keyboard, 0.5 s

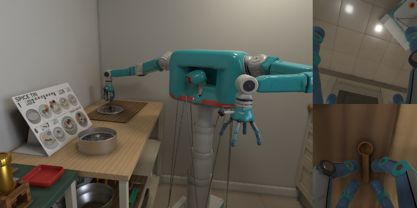R -384 441 1777, -1 100 1, -58 -1 81, 27, tips 0 -20 123, 21 0 123, 0 20 123, -20 0 123. L 336 344 805, 0 100 0, -81 0 59, 126, tips 0 73 123, 73 0 123, 0 -73 123, -73 0 123. Base. Camera 492, 1 26 97, 100 -2 0

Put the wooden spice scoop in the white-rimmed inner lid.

R> a2 f22 s1 q3 x1
